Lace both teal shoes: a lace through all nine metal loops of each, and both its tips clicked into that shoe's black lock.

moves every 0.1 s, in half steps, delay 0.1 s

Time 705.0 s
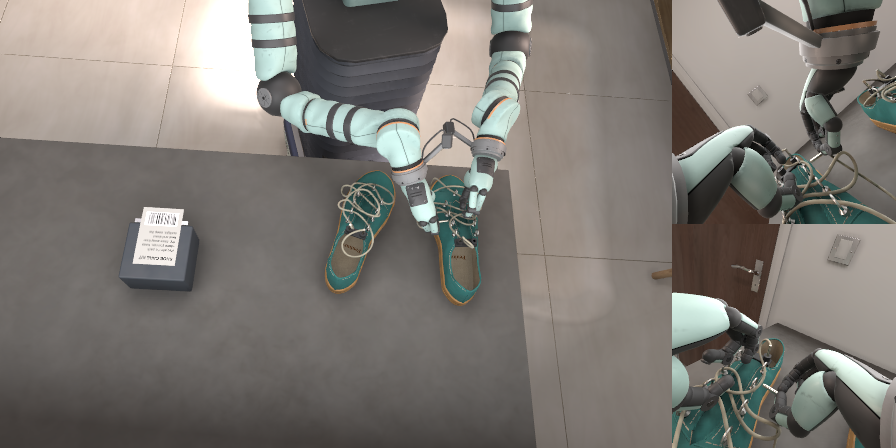C567 R564734350547588490497491400000t514532591i516543593m505538553e487724418 L576728353479579442509561579007t514475591i515446592m505464562e616733460

hold
hold
hold
hold
hold
L502496502
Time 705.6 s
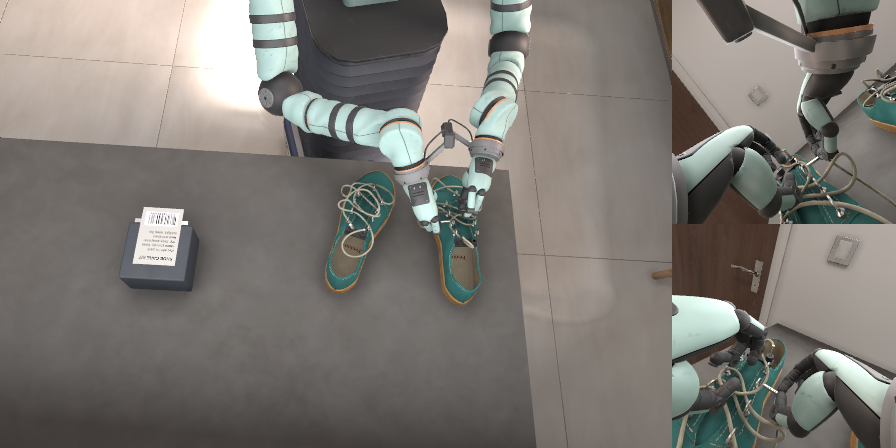C567 R565734350547588490497490401000t514532591i516543593m505538553e487724418 L576728353479579442509561579007t514475591i515446592m505464562e616733460

hold
hold
Rt501503498i501496497m500500501
Rm500500502
R500498500m500499503
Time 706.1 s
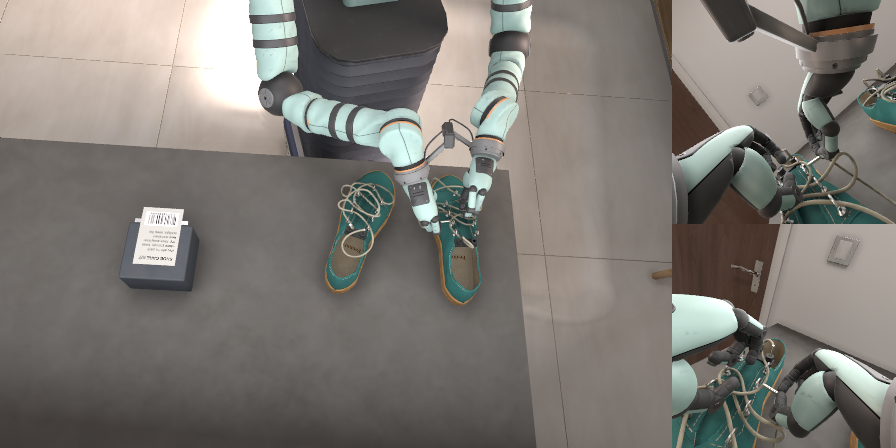C567 R565734350547588490497490401000t515532590i516543593m505538554e487724418 L576728353479579442509561579007t514475591i515446592m505464562e616733460

R504500499t500503499
hold
hold
R504498503
R514498502e504490490
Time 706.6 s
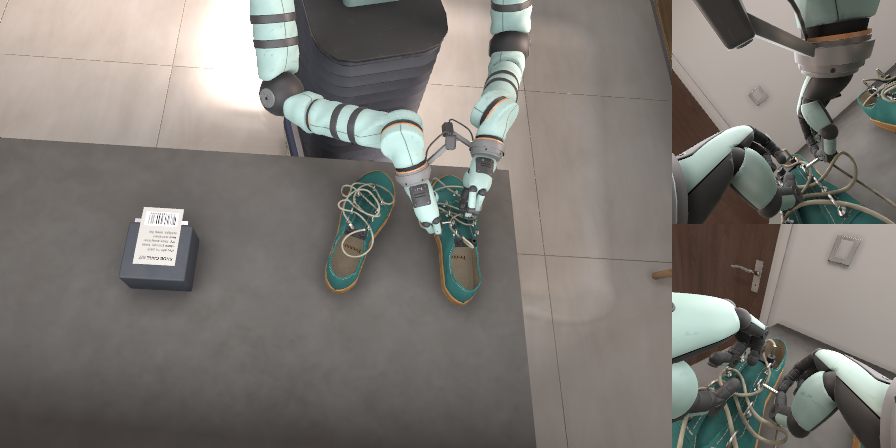C567 R565734350547588490497490401000t514532590i516543592m505537556e488724418 L576728353479579442509561579007t514475591i515446592m505464562e616733460

R520496501e505484485
R520494501e507484483
R516494503e506488489
hold
hold
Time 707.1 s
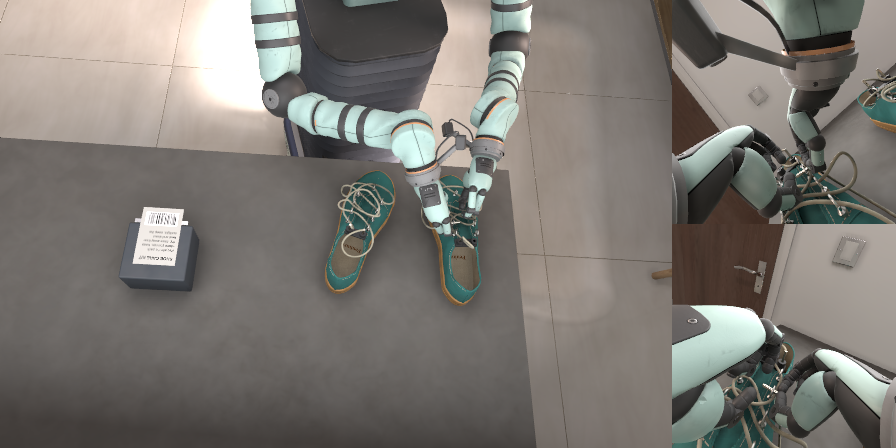C567 R570734350547588490497490401000t514532590i516543592m505537556e489720415 L576728353479579442509561579007t514475591i515446592m505464562e616732460

hold
hold
L495506491510494500500e493492481
L493514481520488499500e490484464
L491516480518488499500e496482465
L494516487510492500500e506484475
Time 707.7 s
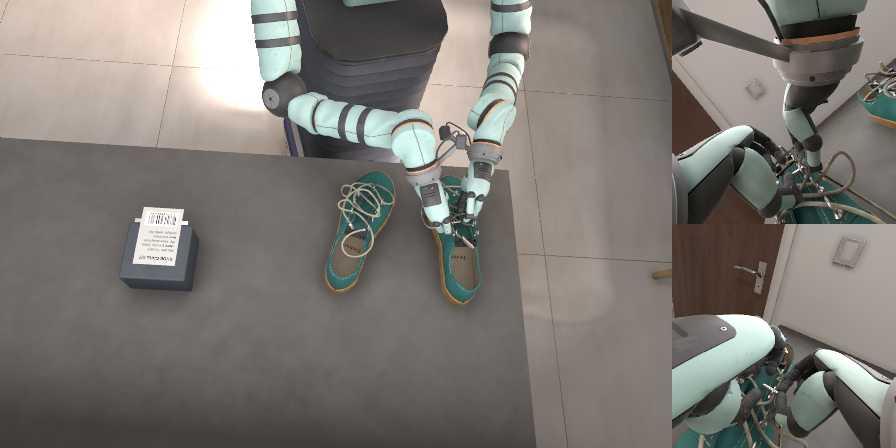C567 R570734350547588490497490401000t514532590i516543592m505537556e489721415 L575731350482584448505553585007t514475591i515446592m505464562e615730455

L497510495
L500500500502500500500
hold
hold
hold
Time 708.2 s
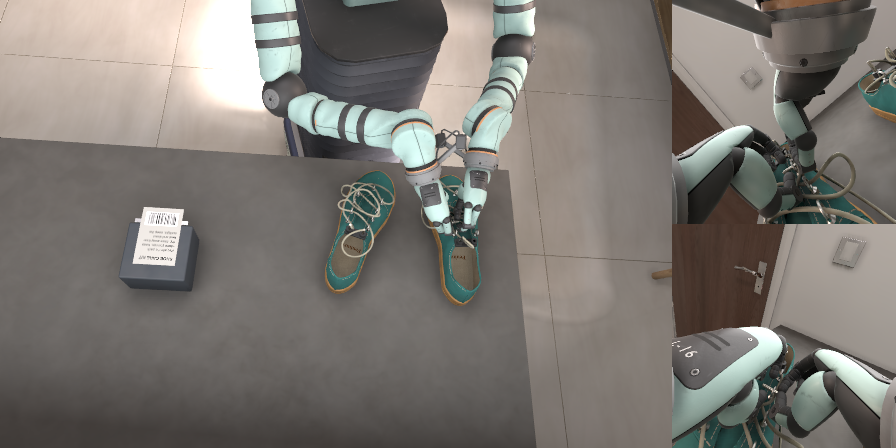C567 R570734350547588490497490401000t514532590i516543592m505537556e489721415 L575733349483586451503550587007t515474591i515446592m505464562e616729454

hold
hold
hold
hold
hold
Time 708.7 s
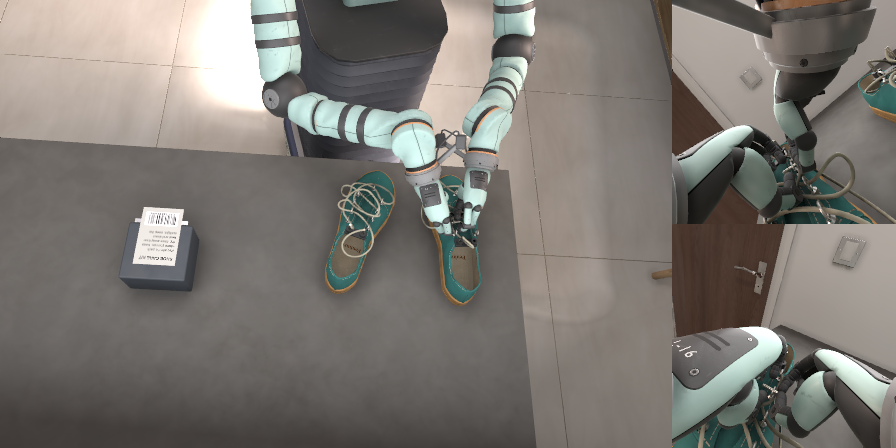C567 R570734350547588490497490401000t514532590i516543592m505537556e489721415 L574733349483586451503550587007t515474591i515446592m505464562e616729454

L498498502502500500500t500496500i500505500
L498498502504500499500
Li500505500
L500496500t500497500i501505500
Li501505500
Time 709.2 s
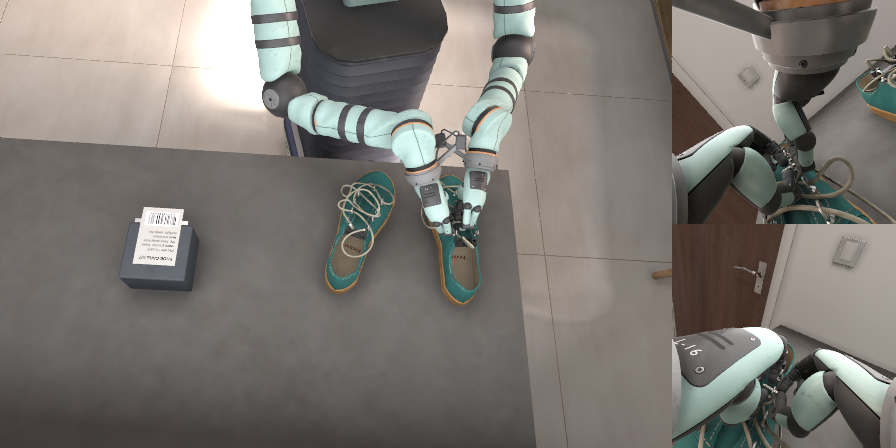C567 R570734350547588490497490401000t514532590i516543592m505537556e489721415 L574733349483587453503548588001t515471591i515452592m505464562e615728453

Lt500497500i501505500
Lt500499500i500505499
Lt500501499i500503499
Lt500497498i500503498
Lt501493497i501505497m500500498
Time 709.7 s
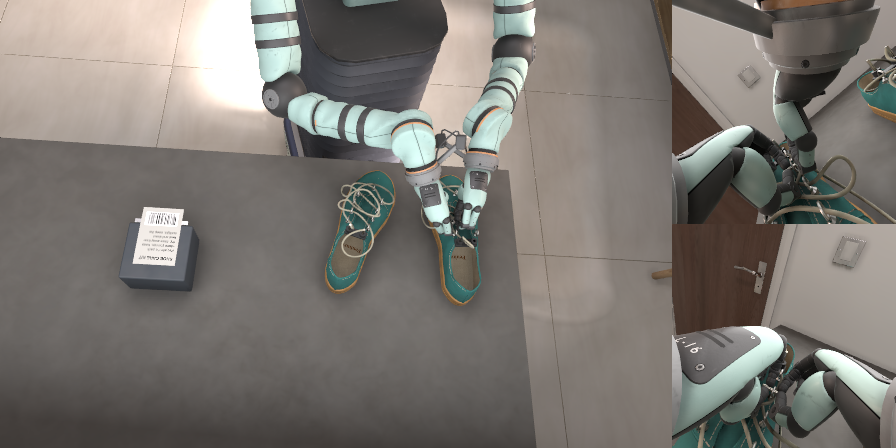C567 R570734350547588490497490401000t514532590i516543593m505537556e489721415 L574733349483587453503548588000t514470590i516457592m505464562e615728453

Ri500497498m500500501 Lt501491496i502507495m500500497
R500496502502500500500t500501499i500500498m500500502
R500496502504500501500t500497500i499505499m500500504 Li501506496m500500497
Rt500494501i499509500m500500504 Lt501493497
R498496502t500494500i499509500m500500504 Li501507496m500500497
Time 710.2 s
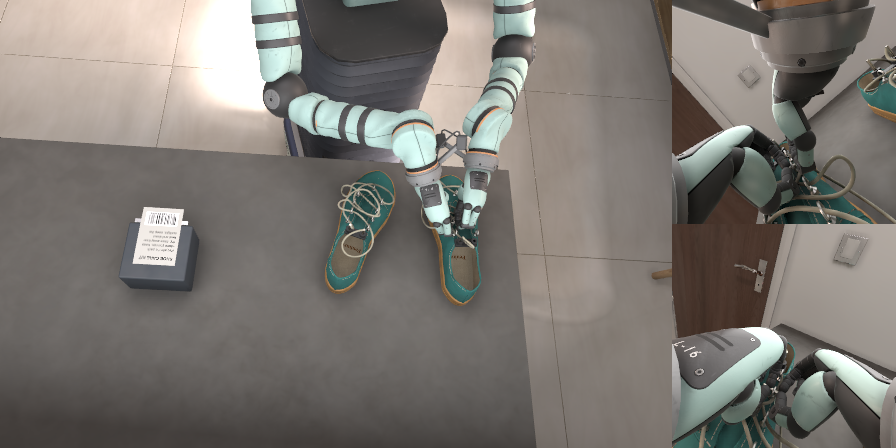C567 R570734350547588491497492400000t514530591i515548592m505536560e490720415 L574733349483587453503548588000t515468590i517457591m505463558e615728453

R493488503i499505500m500500502 Lt501492496
R487482504m500500502
R485480504 Lt501493497m500500498
R485480504 Lt501494497i499505497m500500498
R491486503 L504496503t500496498i498504498
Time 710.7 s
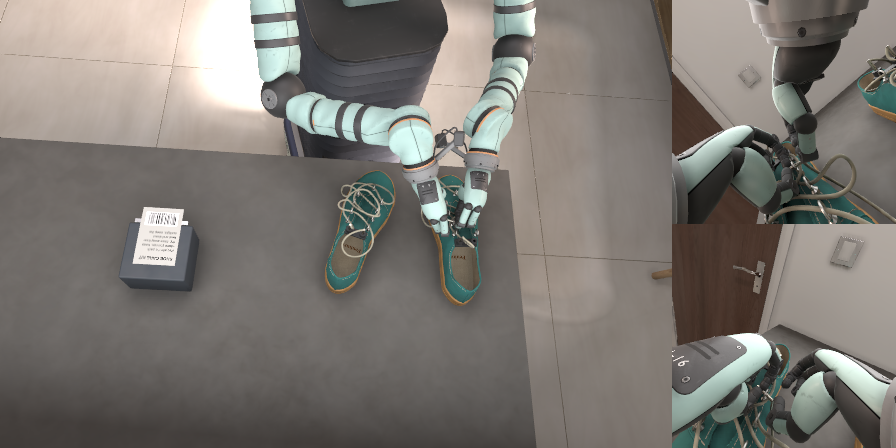C567 R567730350547588491497492400006t514526590i515553592m505536563e488720415 L575733349483587453503548587000t515468590i518458591m505463555e616728453

L510494502m500499500
L514494502
L516494503t501495498i501505497m500499500
L516494503t501494497m500500499
L514492502i501506496
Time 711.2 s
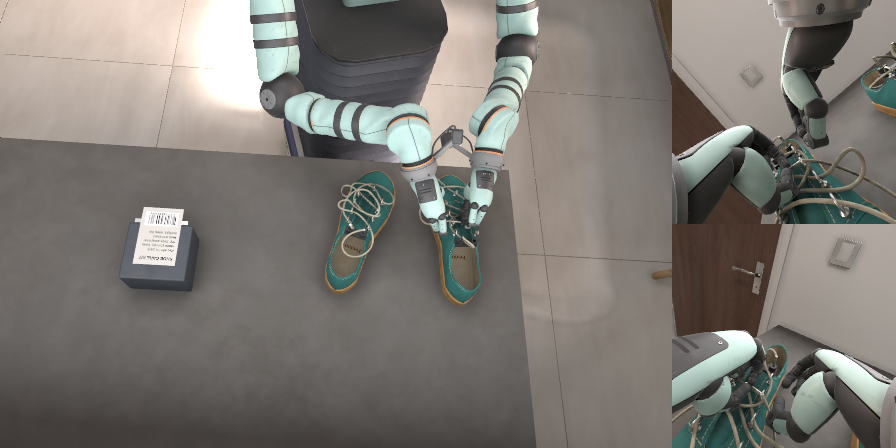C567 R567730350546588491497492400006t514526590i515553592m505536563e488720415 L578733349483587453503548588000t514468590i516457592m505463554e618728453

L508494503
Lm500499499
hold
hold
Lt501493497
hold
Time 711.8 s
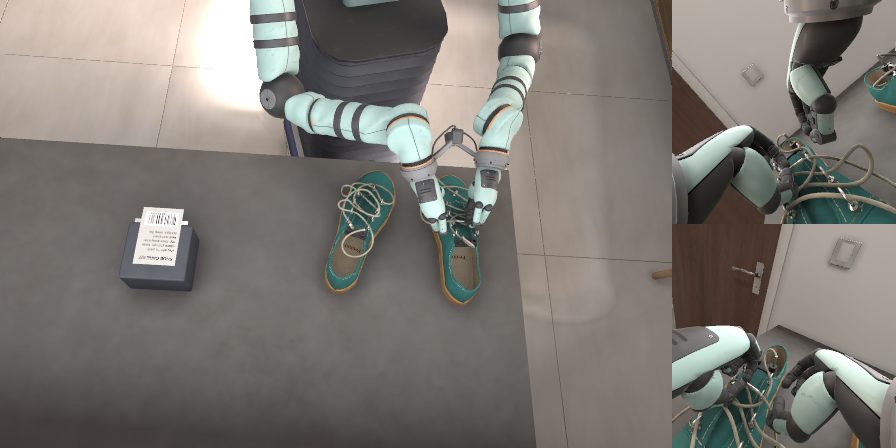C567 R567730350546588491497492400006t514526590i515553592m505536563e488720415 L579732349483587453503548588000t514468590i516458592m506462553e619728454

Li501507496
R510492504500498498500 L503492505498494498500
R526486504502496498500 L513486508493488491500
R537482506502494498500e521480483 L518482511491484484500
R541480509501494496500e514472476 L520480512491482484500t501495497i498504497
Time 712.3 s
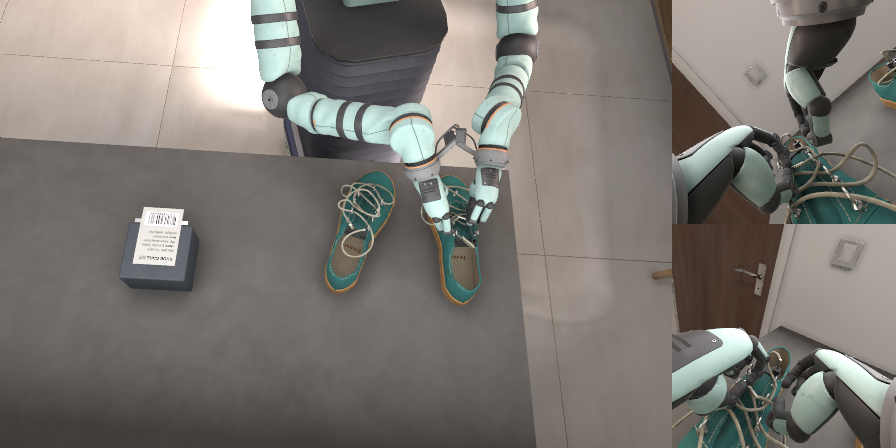C567 R571728351547588493499493400006t514526590i515553592m505536563e491718413 L581731350490586450501551586000t514468591i519458592m506462553e617730455

R529484507e508474479 L515484509494486489500t501496498i498503498m500501501
R513490504 L505492505497492493500
Li500504497m500501503
hold
Lt501494497i500506496m500500501
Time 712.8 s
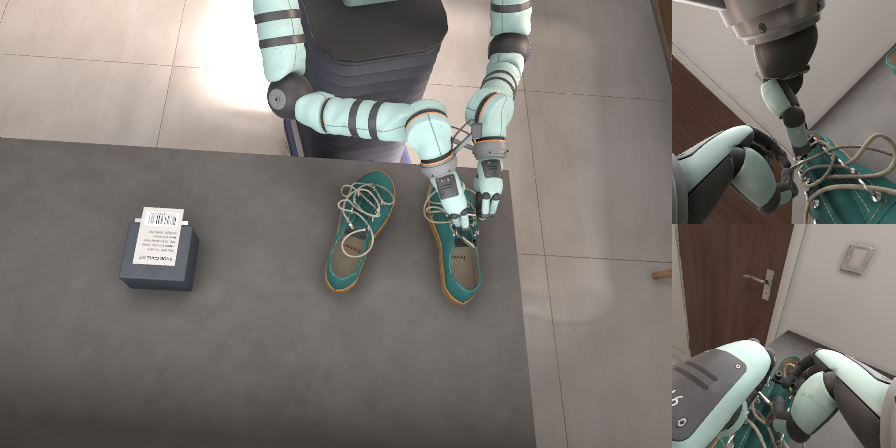C567 R576726351549587494501493400006t514526590i515553592m505536563e492715411 L584729351501584446497554584000t514468591i517458592m506463555e614731457

L500496502
Lt502493497m500500498
hold
R501502504504506499500e505496497
R507510507511518498500e513494494
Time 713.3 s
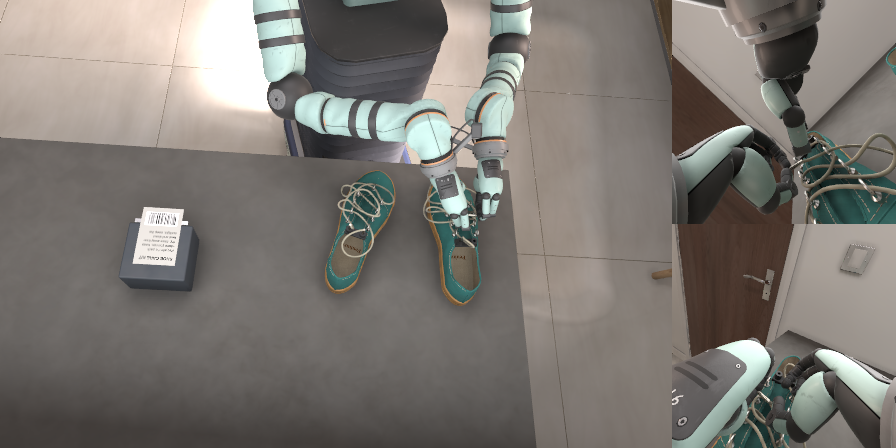C567 R576726352549587494500494400006t514526590i515553592m505536563e492715410 L584729351501584446497554584000t513468591i517458592m506463554e614731457

R513514506511520496500e517490495 Li501507495m500499499
R515516505509514497500e517490495
R511510504506508499500t500505500i500495500e512488492
R504504503504502499500e502488488
Ri500495500e498488489
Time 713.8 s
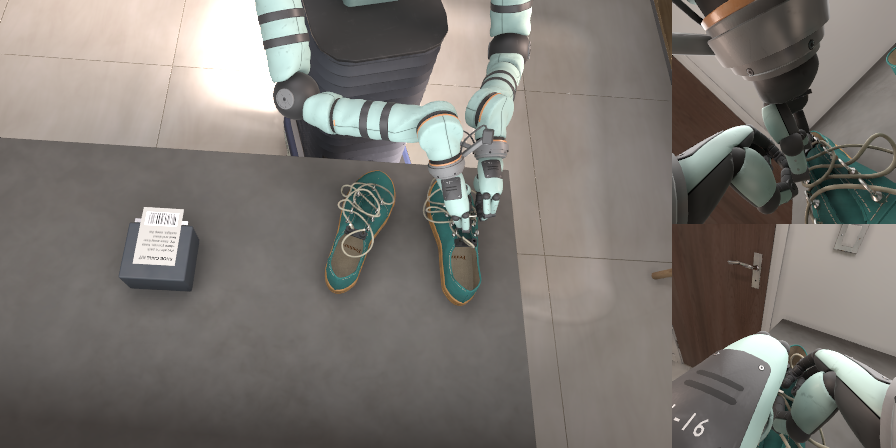C567 R580730353550586496487502401003t514528590i515551592m505536563e495713409 L584729351501584446497554584000t514468591i516457592m506462553e614731457

R498496500502500500500t500502500i500495500 Lt501494497
Rt500502500i501495500
Rt500502500i501495499
Rt500503500i500500499
Rt500500499i500498499
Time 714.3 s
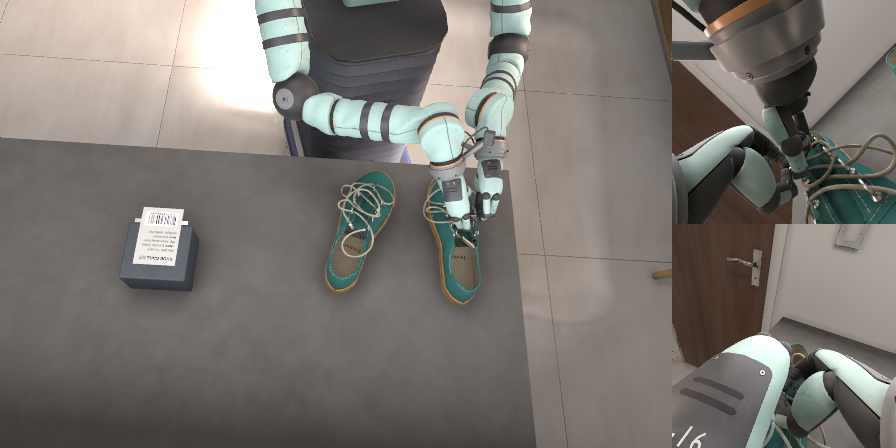C567 R580730352550586497488503401000t514531590i516545592m505536563e495712408 L584729351501584446497554584000t513468591i516457592m506462553e614731457

Rt501503498i501495497m500500498
Rt501506497i501492496m500500497
Rt501507496i501492495
Rm500500497 Lt500497499i501504498
Rm500500497 L498496502502500500500t500499500i500501500
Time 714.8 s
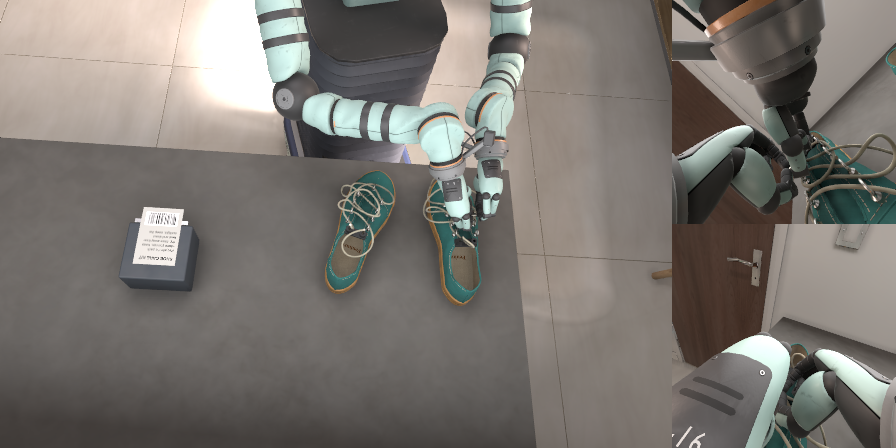C567 R580730352550586497488503401000t515532590i516544591m505536560e495712408 L584729351501584446497554584000t513468591i516457592m506462553e614731457

L498496502504500499500t500501500i500499500
Rm500500497 Lt500502500i499498500
L504494503t500503500i499497500
L511488504t500503500i499497500
Rm500500498 L517484507t501507501i499491500m500501503
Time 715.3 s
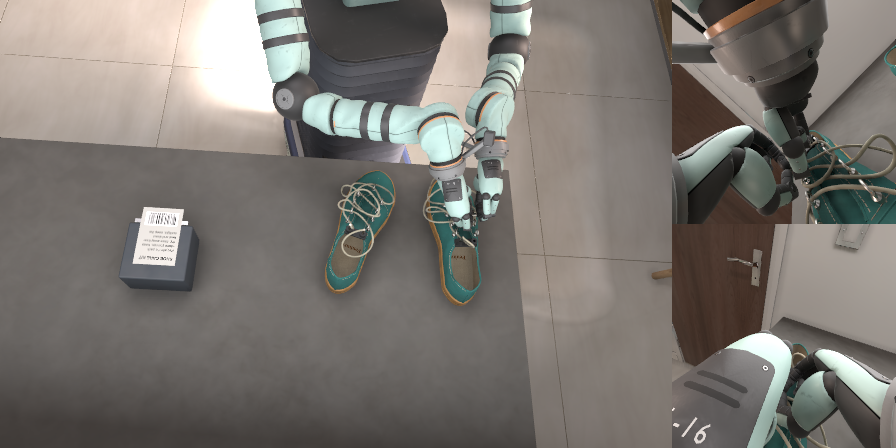C567 R580730352550586497488503401000t515532590i516543591m506536556e495712408 L585728351501585448497552585000t513471591i516455592m506462553e615730456

L517482507t501504499i499492499
R498492500493498505500 L515484505501502508500t501502499m500502506
R497488495484496513500m500501499 L516488501505508521500m500501506
R495484491477496518500 L516490499507512528500m500500505
R496482489472494520500 L516490499507514532500m500499503
